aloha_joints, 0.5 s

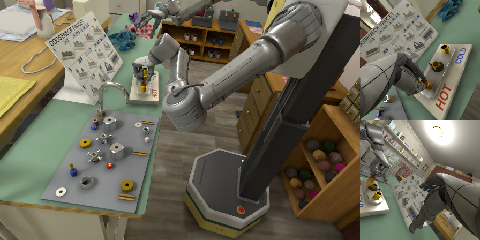R joints 59 66 -87 86 20 31 53, 696 -210 1032, 27 55 -79, 35 70 62, 104, tips 9 -10 133, 25 112 135, 6 113 135, -11 113 131. L joints 41 45 -63 121 22 -76 67, 581 113 934, 1 0 -100, -97 24 -1, 2, tips 17 -39 134, 26 -60 135, 6 -55 130, -11 -45 62. Torso joints 810. Base. Camera 266 935 1479, 11 -75 -66, -96 -25 12
[0.721, 0.780, -1.108, 2.109, 0.387, -1.329, 1.167, 0.02, 0.017, -0.039, 0.134, 0.026, -0.060, 0.135, 0.006, -0.055, 0.130, -0.011, -0.045, 0.062, 1.028, 1.145, -1.515, 1.508, 0.355, 0.548, 0.923, 1.00, 0.009, -0.010, 0.133, 0.025, 0.112, 0.135, 0.006, 0.113, 0.135, -0.011, 0.113, 0.131, 0.810, 0.000, 0.000, 0.000]

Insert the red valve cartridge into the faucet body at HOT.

[0.721, 0.763, -1.123, 2.061, 0.419, -1.316, 1.149, 0.00, 0.018, -0.047, 0.132, 0.025, -0.057, 0.134, 0.007, -0.058, 0.134, -0.011, -0.045, 0.062, 1.034, 1.141, -1.521, 1.499, 0.355, 0.553, 0.929, 1.00, 0.009, -0.010, 0.133, 0.025, 0.112, 0.135, 0.007, 0.113, 0.135, -0.011, 0.113, 0.131, 0.809, 0.000, 0.000, 0.000]
